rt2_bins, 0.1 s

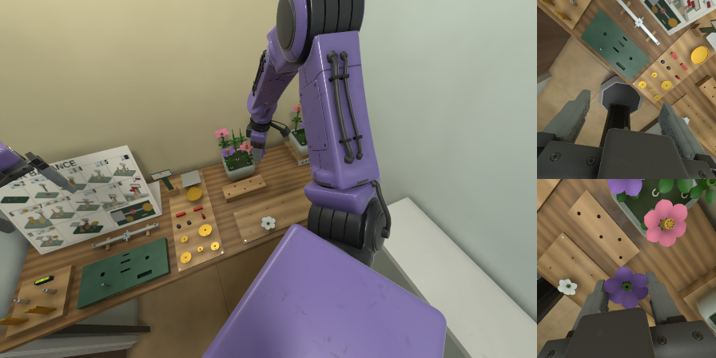R 431 -479 203, 7 4 -100, 44 -90 0, 52. L 565 38 405, 0 0 -100, 0 -100 0, 94. Base. Head -55 52. Camera 93 -61 729, 35 -50 -79, -82 -57 0

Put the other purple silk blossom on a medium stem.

0 143 121 137 127 129 136 129 128 128 128 128 128 128 0 128 128 128 128 128
